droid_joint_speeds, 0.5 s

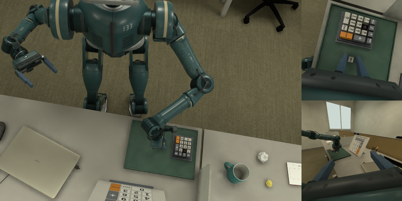R joints -44 27 57 141 -54 60 -72, 284 -285 1016, 68 73 -7, 72 -65 25, 110. L joints 64 36 -77 91 -129 104 133, 494 245 786, 7 40 -92, 99 -16 0, 27. Torso joints 335. Base. Camera 889 55 2117, -42 9 -90, 2 100 9

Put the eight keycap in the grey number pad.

[0.00, 0.00, 0.00, 0.00, 0.00, 0.00, 0.00, 0.00, 0.00, -0.01, -0.01, -0.02, 0.00, 0.01, -0.01, 0.91, 0.000, 0.000, 0.000, 0.000]
